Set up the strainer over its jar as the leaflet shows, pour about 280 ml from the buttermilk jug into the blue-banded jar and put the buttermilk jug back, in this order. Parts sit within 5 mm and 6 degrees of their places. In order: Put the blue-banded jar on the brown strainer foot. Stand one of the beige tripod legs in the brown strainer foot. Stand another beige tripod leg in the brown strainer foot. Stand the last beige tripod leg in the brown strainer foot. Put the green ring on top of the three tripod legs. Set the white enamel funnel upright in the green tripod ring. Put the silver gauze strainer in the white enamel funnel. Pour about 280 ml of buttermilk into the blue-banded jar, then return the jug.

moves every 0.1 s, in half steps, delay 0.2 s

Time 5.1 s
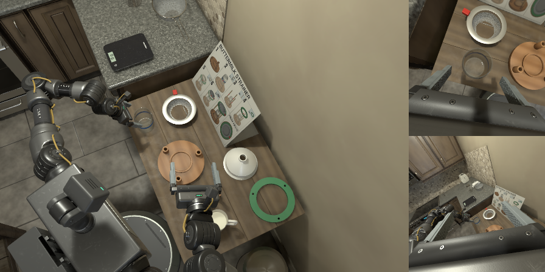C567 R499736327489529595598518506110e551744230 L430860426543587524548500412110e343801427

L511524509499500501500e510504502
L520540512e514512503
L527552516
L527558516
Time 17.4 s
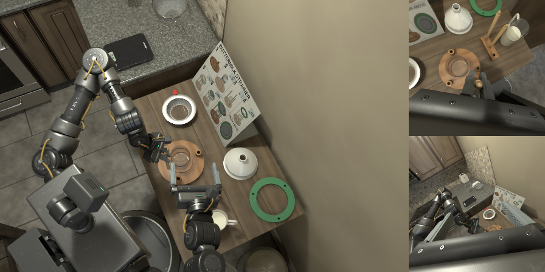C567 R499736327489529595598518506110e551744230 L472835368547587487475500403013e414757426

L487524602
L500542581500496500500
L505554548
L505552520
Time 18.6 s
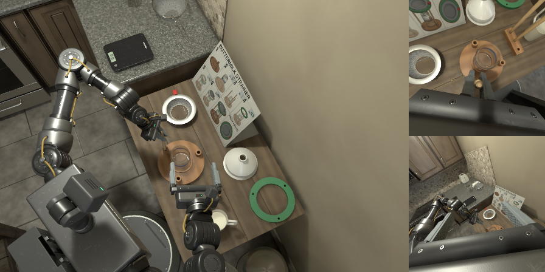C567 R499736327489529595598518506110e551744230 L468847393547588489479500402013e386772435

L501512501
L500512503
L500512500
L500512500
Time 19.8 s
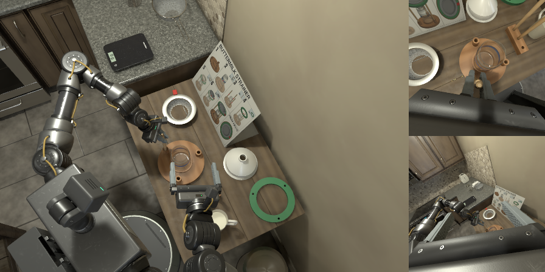C567 R499736327489529595598518506110e551744230 L468854393548587490479500402013e386778436

L500512500
L500510500
hold
hold
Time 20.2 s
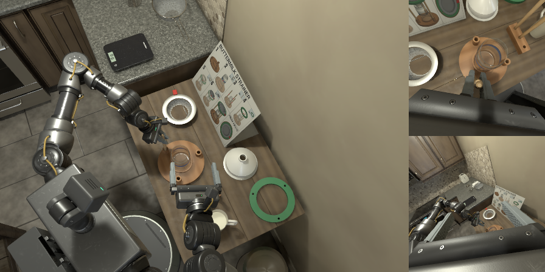C567 R499736327489529595598518506110e551744230 L468856393548587490479500402013e387780436

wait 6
L501500501500500500521
hold
hold
hold
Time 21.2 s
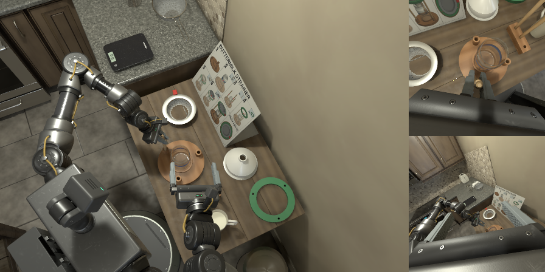C567 R499736327489529595598518506110e551744230 L468857393548587490479500402019e387780436

L494492500
L483472502
L470446506
L457420510
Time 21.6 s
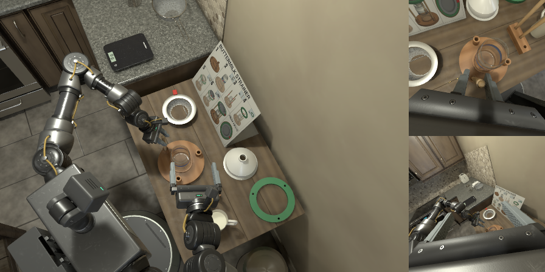C567 R499736327489529595598518506110e551744230 L467856394548587490479500402034e385778436

L455408508
L472418499500498500500
L505438485500496500505
L550464463500494500500e575456492
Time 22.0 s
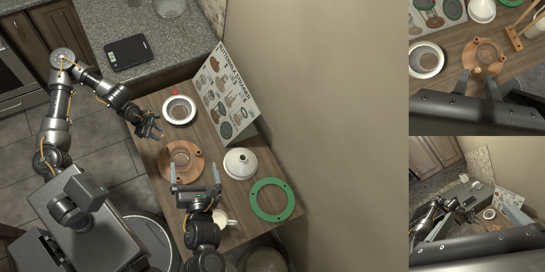C567 R499736327489529595598518506110e551744230 L459840395548587490479500402034e375769435

L583484442500494500500e622458485
L598498431500492500500
L595504423499492499500
L588506415499492499500
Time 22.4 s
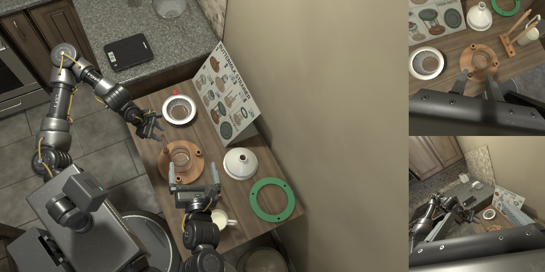C567 R499736327489529595598518506110e551744230 L470834387549587492483500402039e396761432

L578506411500492497503
L571506404500492497500
L564506397500492497500e628480419
L556506391500492497500e622476405
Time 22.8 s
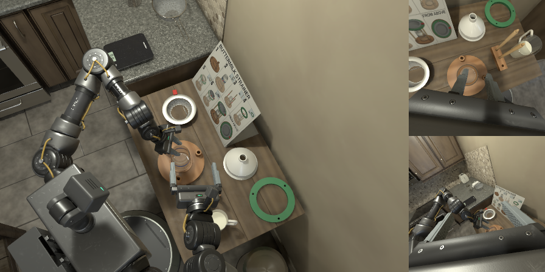C567 R499736327489529595598518506110e551744230 L487835370550586494489500401042e424759422

L550510391500492497500
L545520393499494499500
L541528407499494499500
L537534440501494499500
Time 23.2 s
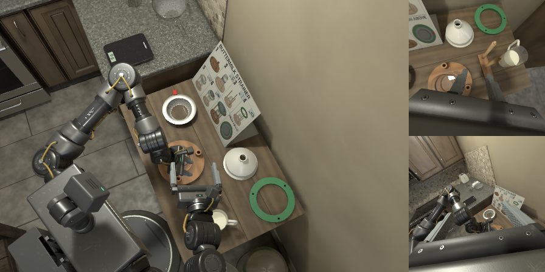C567 R499736327489529595598518506110e551744230 L499837349551586497494500400042e447756402

L529530469501496499500
L513518490
hold
L499500501
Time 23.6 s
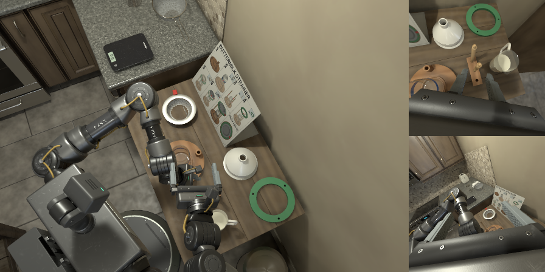C567 R499736327489529595598518506110e551744230 L505843338551586499497501400042e455760393

hold
hold
L508514500
L518534499
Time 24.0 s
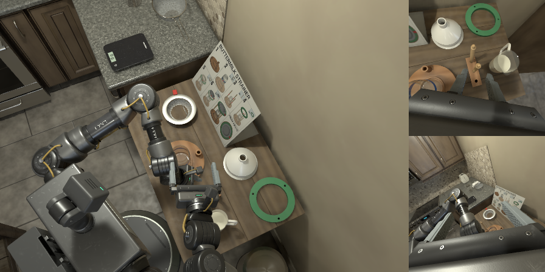C567 R499736327489529595598518506110e551744230 L505843338552585499497500400042e456761393

L530552499
L535560499499500499500
L531554498
L523538498
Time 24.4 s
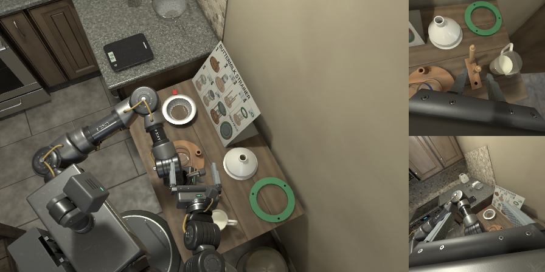C567 R499736327489529595598518506110e551744230 L509849338552586499497500400042e457766393

L516524499e507518493
L511518500e504512496
L507512502
hold
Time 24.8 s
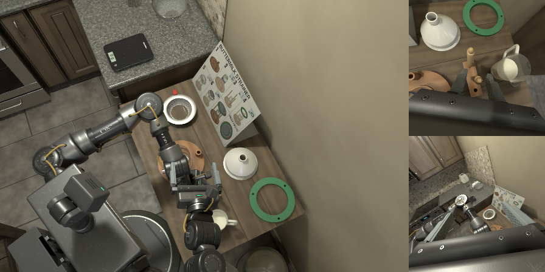C567 R499736327489529595598518506110e551744230 L514858337552585498497500400042e459775392

L500500500
L500500500500500500460
L499500499500500500460
L500498500500500500460
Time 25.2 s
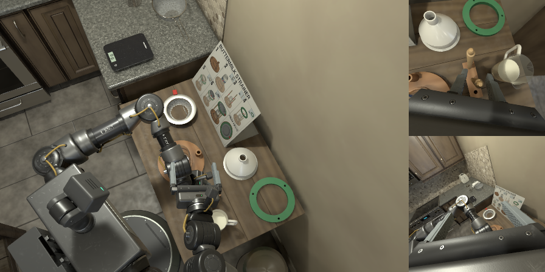C567 R499736327489529595598518506110e551744230 L515859337552585498497500400042e459775392

L500498500500500500460
hold
hold
hold
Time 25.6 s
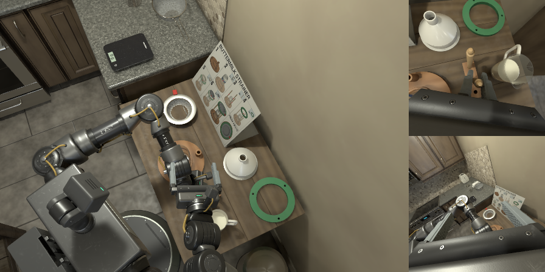C567 R499736327489529595598518506110e551744230 L515859337552585498497500400013e459775391

hold
L499480499
L500456500
L499426501
L497410503
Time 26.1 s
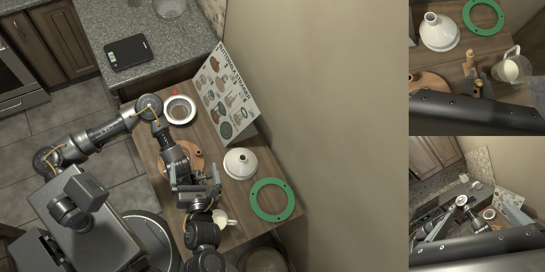C567 R499736327489529595598518506110e551744230 L515855337552585498497500400013e459772391

L497408517500494500500
L495422535500488500500
L493452568500484500500
L488476595500482500500e454476553
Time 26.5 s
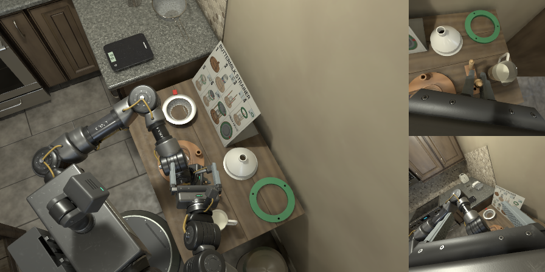C567 R499736327489529595598518506110e551744230 L514838340552585500501500400013e455759393

L485494611500480500500
L485498614500478500500
L485500614501478501500
L485502611501478501500
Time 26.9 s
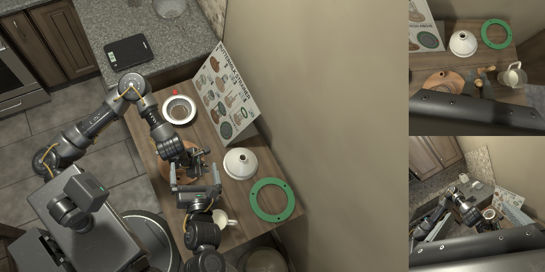C567 R499736327489529595598518506110e551744230 L512835360552585507514499401013e446757404

L485504611500480500500
L486510607500480500500
L488528592500480500500
L490546568500482500500
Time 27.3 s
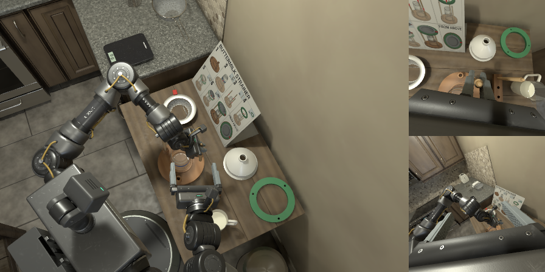C567 R499736327489529595598518506110e551744230 L509836380550585514527500404013e437758412

L494552537e493532513
L498546513501496499500
L500528500
hold
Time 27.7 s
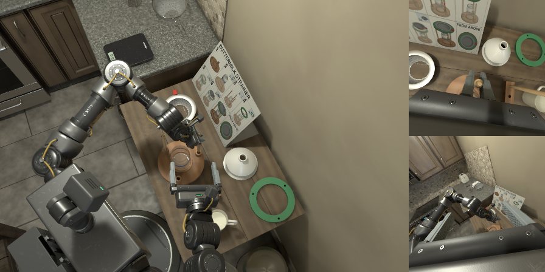C567 R499736327489529595598518506110e551744230 L508845392549585518536500407013e432765418

hold
hold
L499502499
L499506499
L497510500499500501500
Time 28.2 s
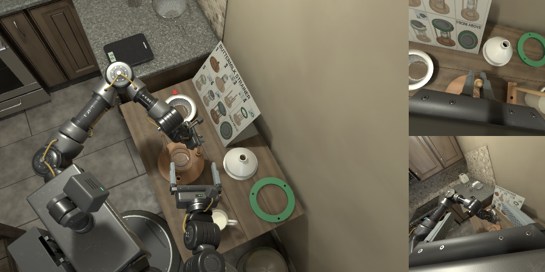C567 R499736327489529595598518506110e551744230 L508847392549585519536500407013e432766418

L497510500
L499512501
L500512500
L500512500
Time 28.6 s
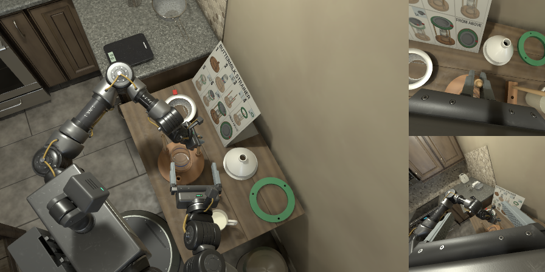C567 R499736327489529595598518506110e551744230 L507849392549586518536499407013e432768419

L499512499
L499512499
L499510499
L499510499
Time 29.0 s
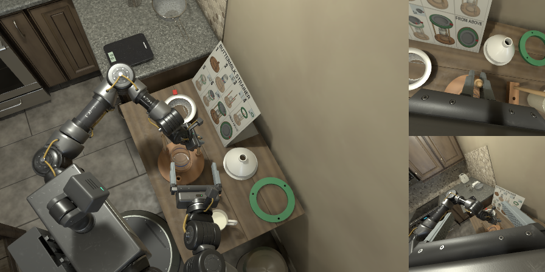C567 R499736327489529595598518506110e551744230 L507852392549585519536500407013e433770419

L499512499
L499512499
L500512500
L499512499
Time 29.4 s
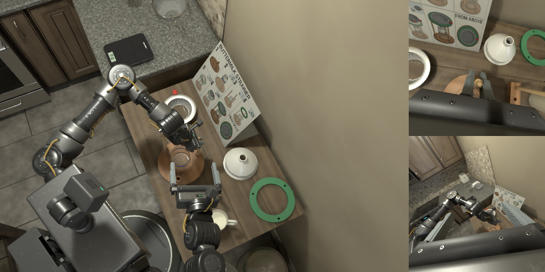C567 R499736327489529595598518506110e551744230 L507854392549585519536500407013e433772419

L499512499
L499508499
hold
hold
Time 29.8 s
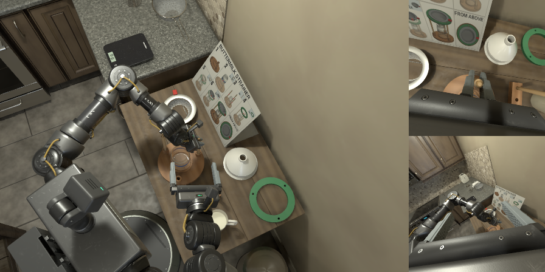C567 R499736327489529595598518506110e551744230 L507856392549585519536500407013e433773419

hold
L499500499500500500521
hold
hold
hold
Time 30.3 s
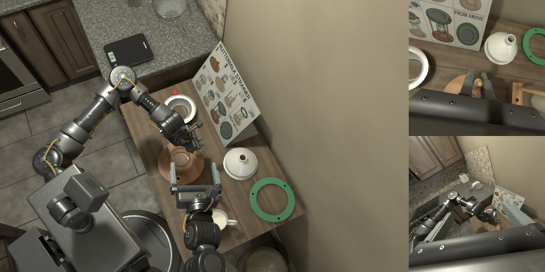C567 R499736327489529595598518506110e551744230 L507856391549585519536500407031e433773419

L494490500
L486476497
L475452491
L461430485
